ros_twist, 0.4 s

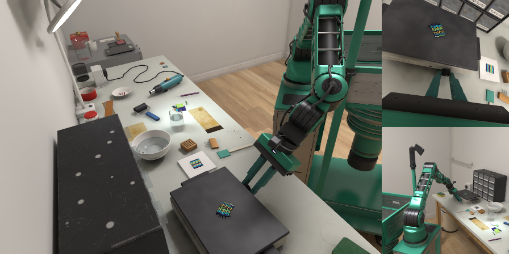R 365 722 34, 46 27 -85, 75 -62 21, 27. Camera 272 1289 671, 35 -74 -57, -93 -37 -9

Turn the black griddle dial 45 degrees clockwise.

twist: {linear: {x: -0.001, y: 0.002, z: -0.001}, angular: {x: 0.43, y: 0.51, z: 0.00}}
gripper: {position: 0.020}
